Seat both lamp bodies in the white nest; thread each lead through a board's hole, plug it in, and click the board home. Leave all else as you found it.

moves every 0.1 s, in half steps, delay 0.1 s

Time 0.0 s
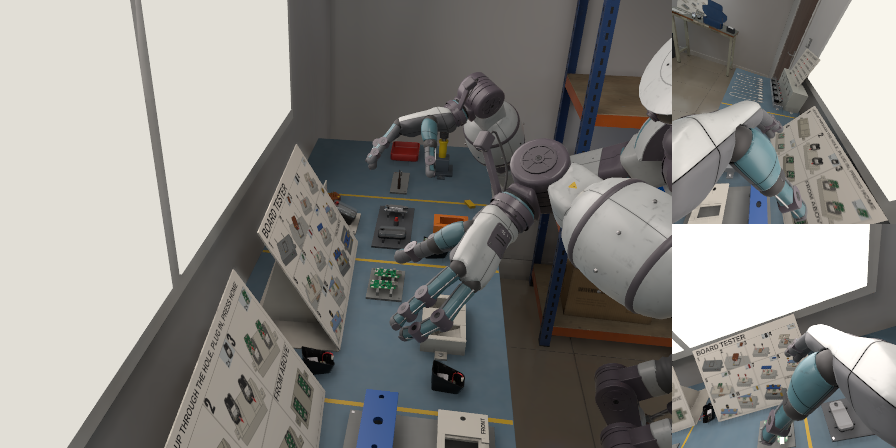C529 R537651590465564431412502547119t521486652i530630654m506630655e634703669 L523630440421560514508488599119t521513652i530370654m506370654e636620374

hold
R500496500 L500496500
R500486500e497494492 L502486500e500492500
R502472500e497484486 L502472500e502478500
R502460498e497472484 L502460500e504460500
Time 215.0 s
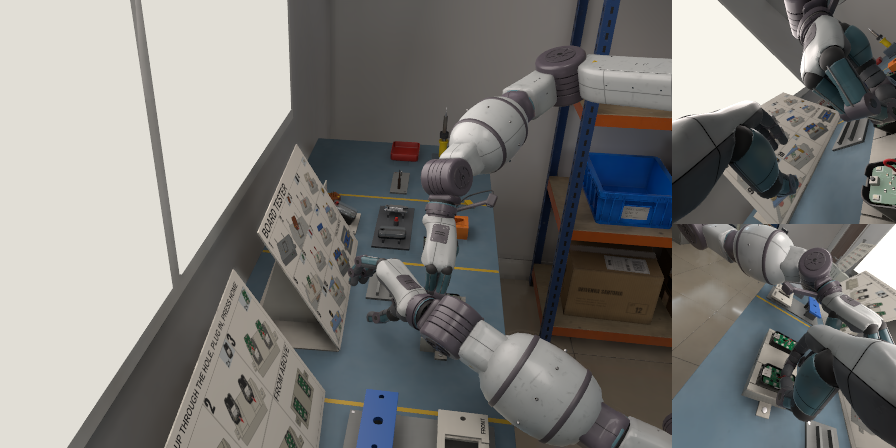C529 R554701534500600500469500405000t524549633i528567635m509555579e635613635 L515691519449570549529568433057t521481653i530403655m505403654e639700414

hold
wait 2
Rt501508496i501493496
Rt500502498i500498498m500499505
Rt500495499i499505499m500500507
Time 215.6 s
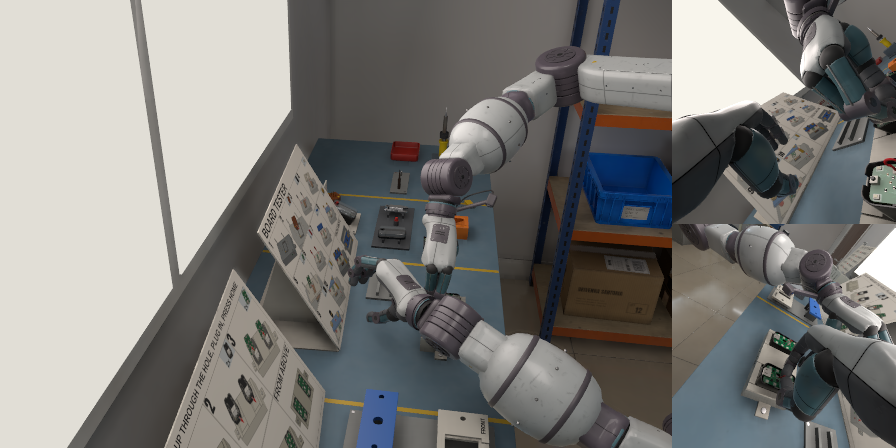C529 R554701534500600500470500405000t525549633i528567635m509555580e635613635 L515691519449570549529568433057t521481653i530403655m505403654e639700414

Rt500493500i499507500m500498510
R500502500t500493501i499508501m499499509
Ri499504501m499500506
Rt500499500i500501500
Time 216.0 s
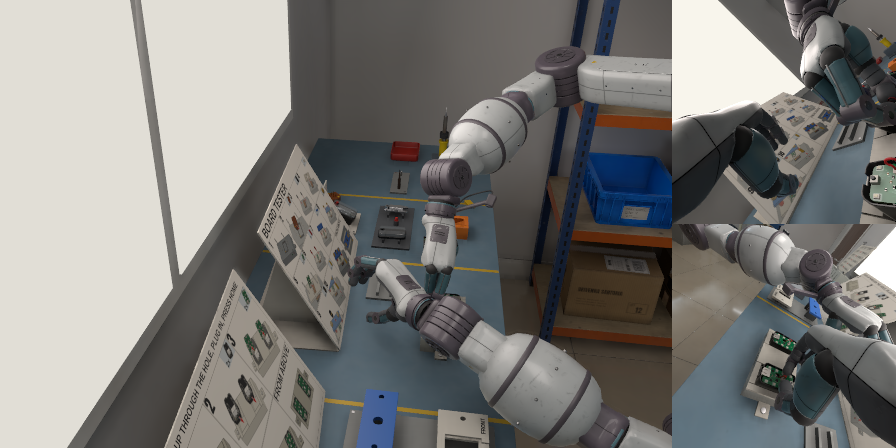C529 R554701534500600500470500405002t524542633i527575635m508554592e635614635 L515691519449570549529568433057t521481653i530403655m505403654e639700414

Ri500499500
hold
hold
R500498500
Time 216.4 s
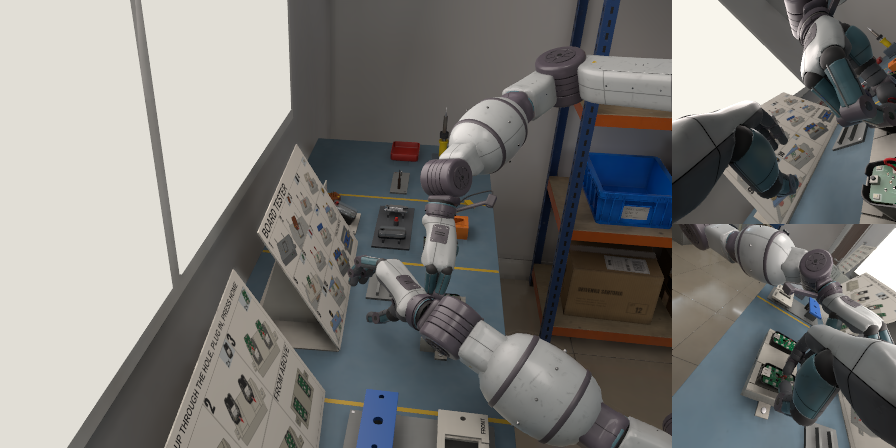C529 R554701534500600500470500405002t524542633i527574635m508554593e635614635 L515691519449570549529568433057t521481653i530403655m505403654e639700414

R500496500
R500494500
R500496500
R500496500
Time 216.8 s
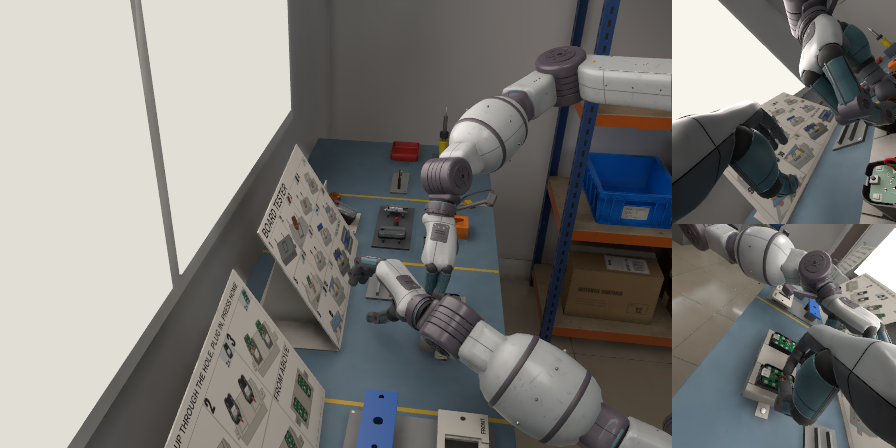C529 R554700534500600500470500405002t524542633i527574635m508554593e635613635 L515691519449570549529568433057t521481653i530403655m505403654e639700414

R500496500
R500496500
hold
hold
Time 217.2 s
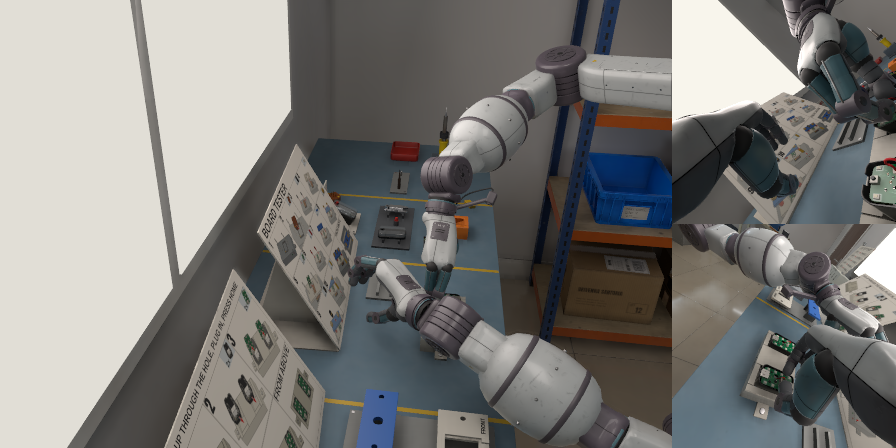C529 R554700534500600500470500405002t524542633i527574635m508554593e635613635 L515691519449570549529568433057t521481653i530403655m505403654e639700414

hold
R500494500t500498500i500502500
R500490500
R498486500500500502500
R498486498501502506500i499501500e500486502
R496484499502502510500e503480506
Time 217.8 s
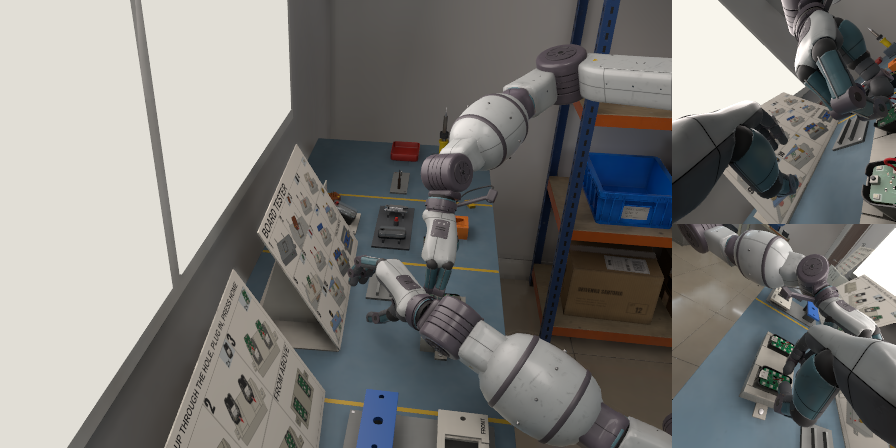C529 R554698534499600500470500405005t524540633i527576635m508554593e635611635 L515691519449570549529568433057t521481653i530403655m505403654e640700414

R493484497502500514500e505482507
R496490499502500510500
hold
R500500500
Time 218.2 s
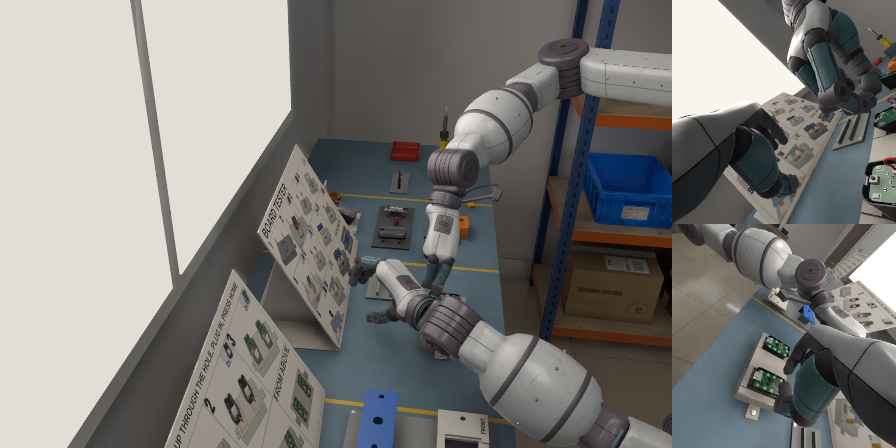C529 R553695534491600502469499405005t524540633i526577635m508554593e636609636 L515691519449570549529568433057t521481653i530403655m505403654e639700414

hold
hold
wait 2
R500508500498500486500t500501500i500499500
R502514500496500474500t500503499i500497499m500500499
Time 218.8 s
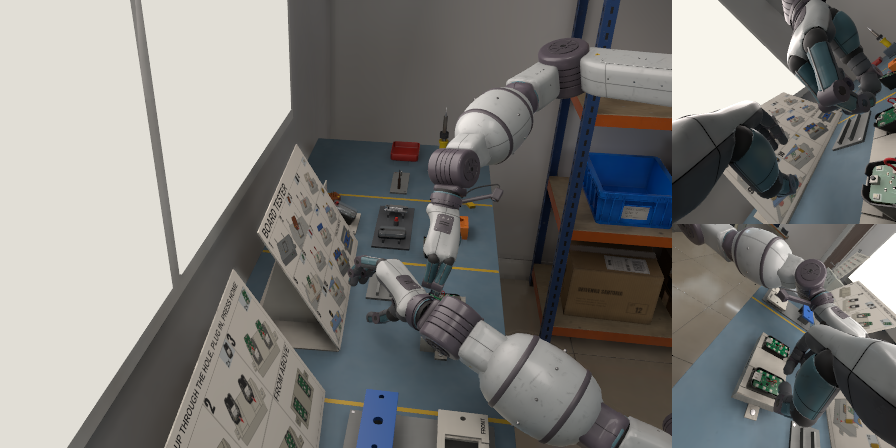C529 R553696534495600501469499405005t524540633i526577635m508554593e636610636 L515691519449570549529568433057t521481653i530403655m505403654e639700414

R502518500495500468500t500502500i500498500m500500501
R502518502495500470500i500498499m501500500
R502516500496500478500t501504498i501496498m500500497
R504514499498500488500t500499500i500499500m500501500
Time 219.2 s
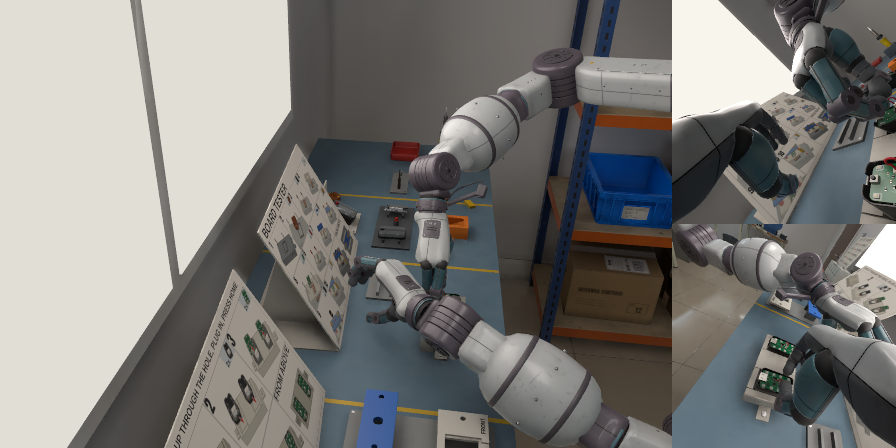C529 R554699534515599497469502405001t525543633i527573634m509554592e632615632 L515692519449570549529568433057t521481653i530403655m505403654e640700414

R504512499499500494500t500499501i500501501m500500501e493502493
R502510500
R500506500
hold
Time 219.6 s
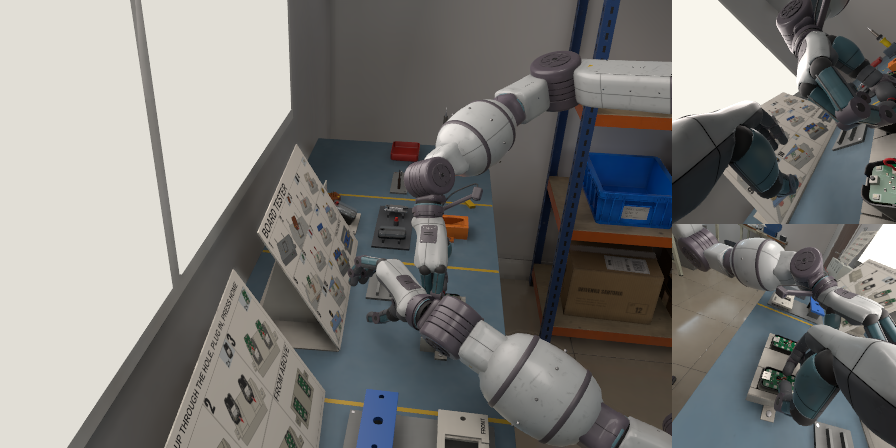C529 R555701534517598497469502405002t524542633i527574635m509554593e631615631 L515691519449570549529568433057t521481653i530403655m505403654e639700414

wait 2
Rt500504500i500497500
Rt499506500i500495500
Rt500505500
Rt500504500i501495500
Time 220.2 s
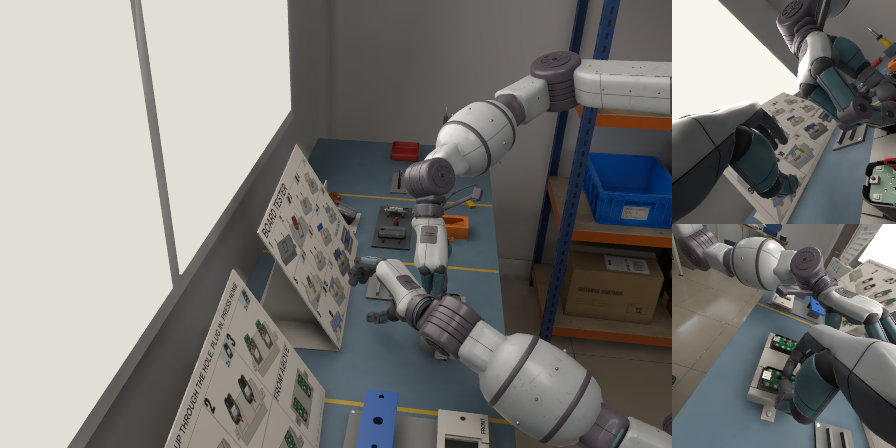C529 R555701534517598497469502405000t524546633i527571635m509554593e631615631 L515691519449570549529568433057t521481653i530403655m505403654e639700414

Rt500503500i500495500
Rt500504500i501495500
Rt500501500i500499500
Rt501503498i501496498m500500499
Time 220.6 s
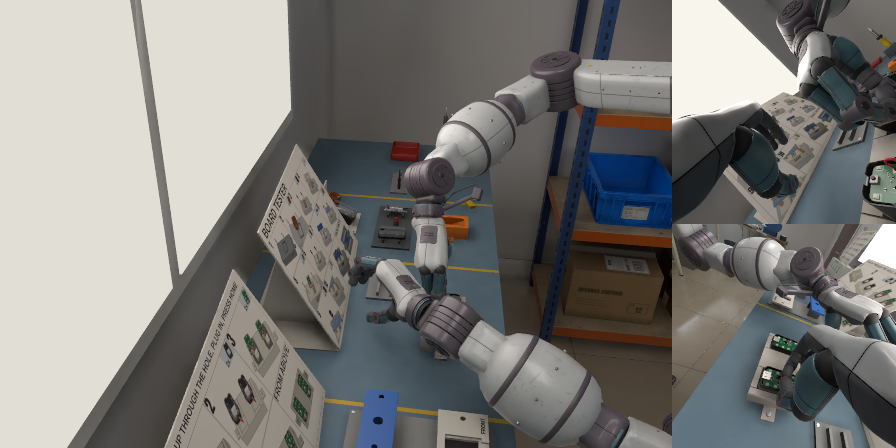C529 R555701534517598497469502405000t524549634i528567636m509554593e631615631 L515691519449570549529568433057t521481653i530403655m505403654e639700414

Rt501505497i501495497m500500497
Rm500499496
Ri501495497m500500496
Rt501506497i501494497m500500496
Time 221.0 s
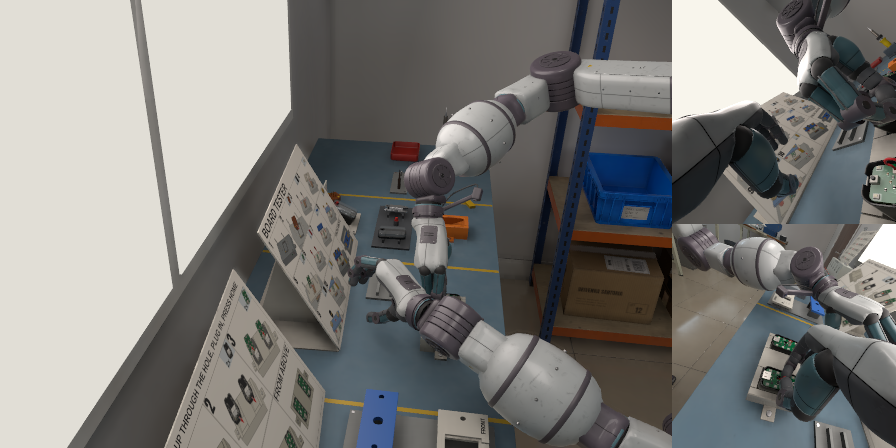C529 R555701534517598497469502405000t524548634i528567636m509554589e631615631 L515691519449570549529568433057t521481653i530403655m505403654e639700414

Rm500500496
Rt501507496i501493496m500500496
hold
R500500500500500502500t501508496i502492496m500501497
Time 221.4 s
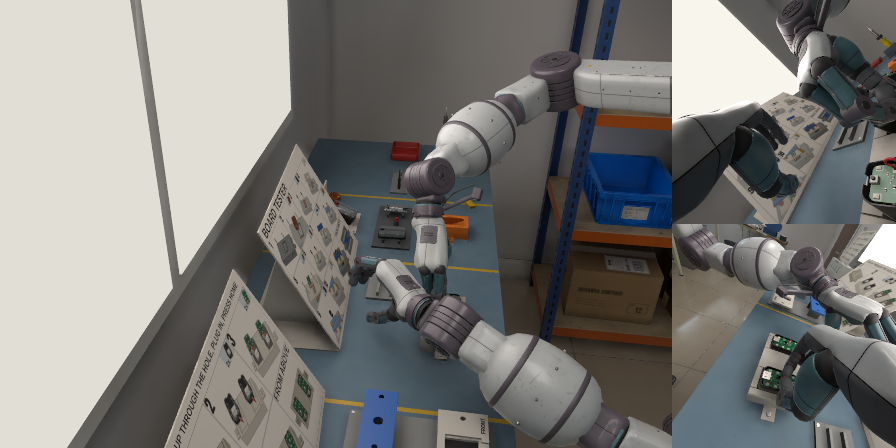C529 R555701534517598497469502405000t524548634i527567636m509554584e631615631 L515691519449570549529568433057t521481653i530403655m505403654e639700414

R502496500501498506500
R502494500502496512500t501509495i502491495m500501497
R500494500501498518500
R500496502498500525500
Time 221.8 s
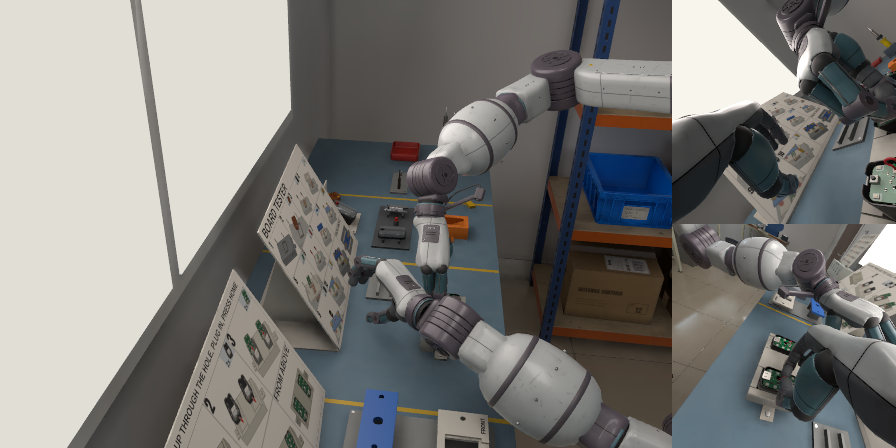C529 R555700534511599498471501404000t525548634i529566636m509555581e633614633 L515691519449570549529568433057t521481653i530403655m505403654e639700414

R500498502494500527500
R500498502494500527500m500500499
R498500502494500527500e531500525
R498502500493500521500
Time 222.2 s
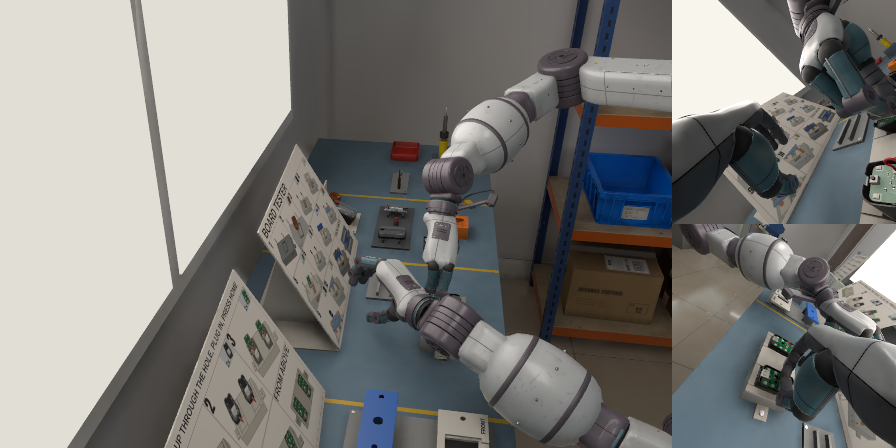C529 R554700534492600496471493405000t525548634i529566636m509555580e639615638 L515691519449570549529568433057t521481653i530403655m505403654e639700414

R500504500
R500506498
R500506500
hold
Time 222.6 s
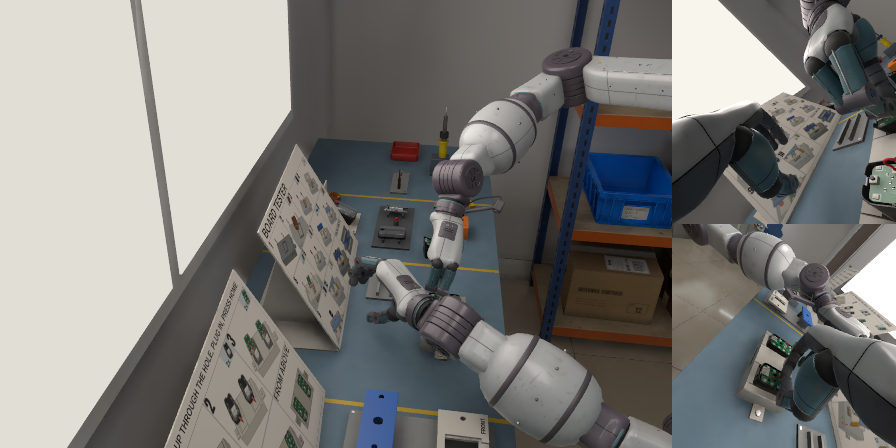C529 R553700534485599493471489405000t525548634i529566636m509555579e641615639 L515691519449570549529568433057t521481653i530403655m505403654e640700414

hold
R502506500
R504506501
hold
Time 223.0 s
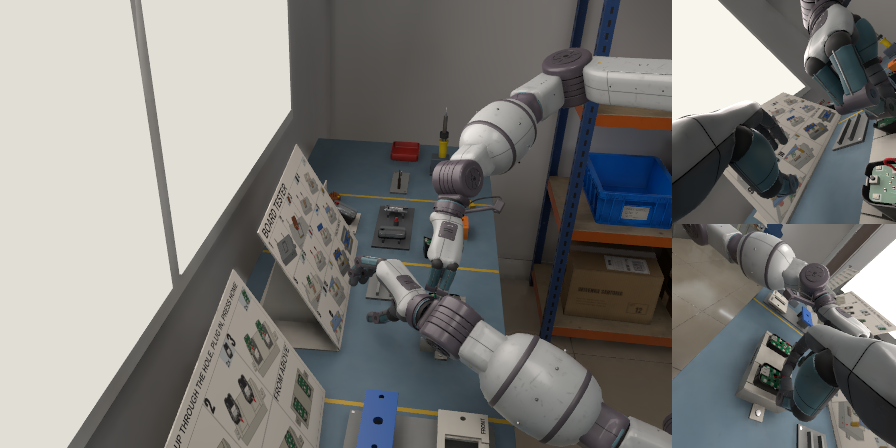C529 R554700534485599493471489405000t525548634i529566636m509555579e641616639 L515691519449570549529568433057t521481653i530403655m505403654e640700414

R505506503
R505506503504500497500
R503506504507500491500
R500506502507498483500
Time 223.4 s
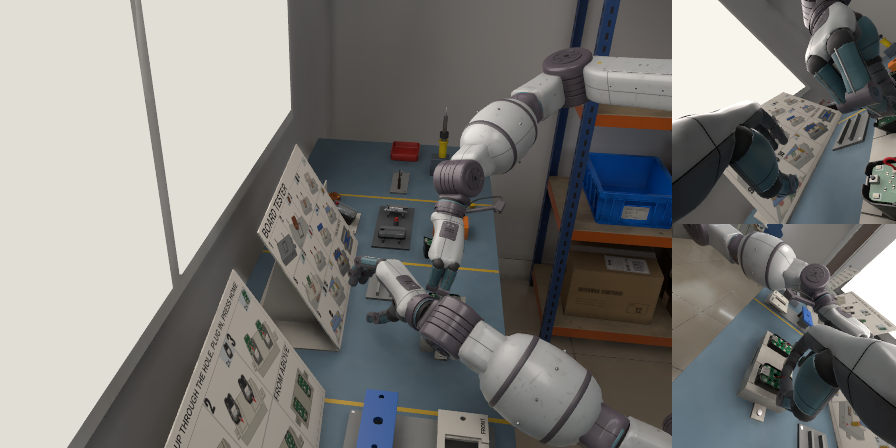C529 R554700534486599494471491405000t524548634i529567636m509555579e640615639 L515691519449570549529568433057t521481653i530403655m505403654e640700414

R500506498510492476500
R498506498511496478500
R498506498507510483500e477482482
R500506498503514491500
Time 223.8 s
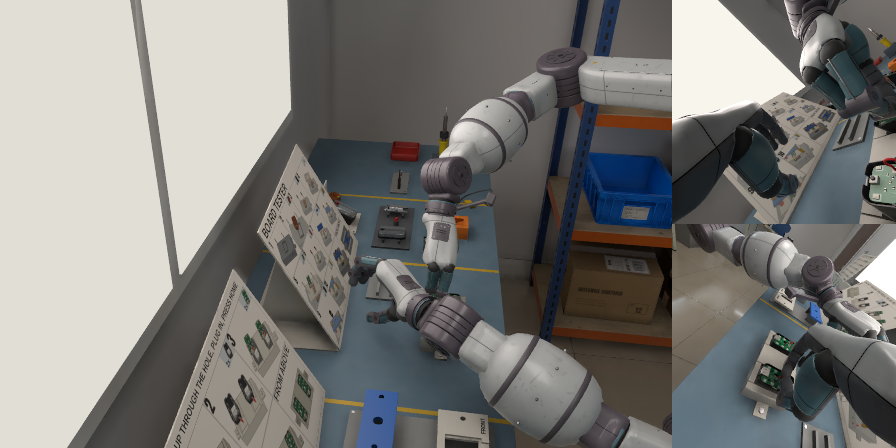C529 R554701534500600500472500404000t524548634i529566636m509555579e634613634 L515692519449570549529568433057t521481653i530403655m505403654e640700414

R500506498500502502500
R500506498499494506500
hold
hold
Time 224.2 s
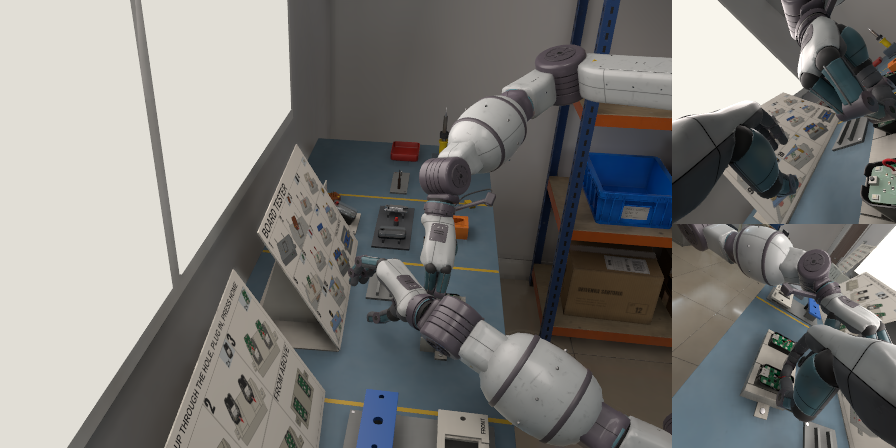C529 R554701534500600500471500404000t524548634i529566636m509555579e634613634 L515691519449570549529568433057t521481653i530403655m505403654e640700414

hold
R500504500505500505500
R500502500510500511500
R500500500512500514500
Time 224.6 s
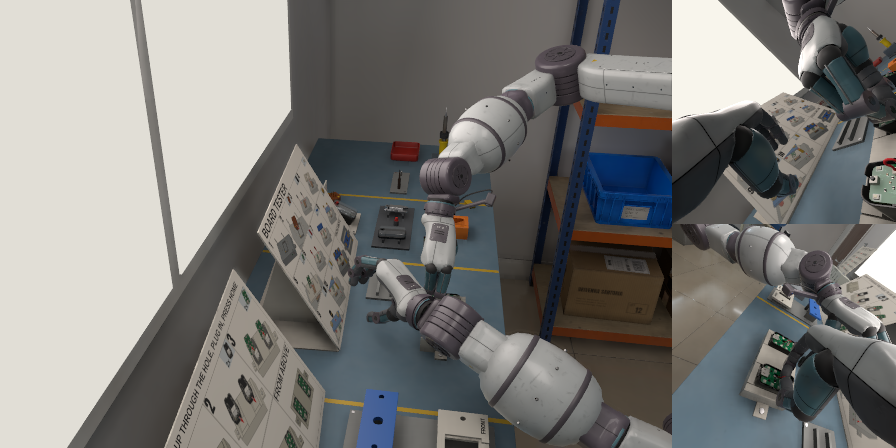C529 R554701534497600502471501404000t524548634i529566636m509555579e634611634 L515691519449570549529568433057t521481653i530403655m505403654e640700414

R500502502510500514500
R500502500508500513500
R502502498507500507500
R502504498
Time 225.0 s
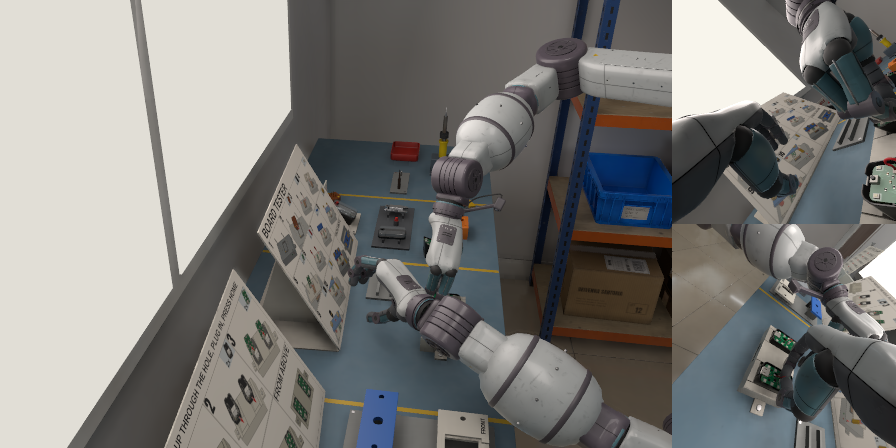C529 R554700534488599509470505405000t524548634i529566636m509555579e634608635 L515691519449570549529568433057t521481653i530403655m505403654e640700414

R501504496e495492497
R503504495
R503504495
R504504497497500494500
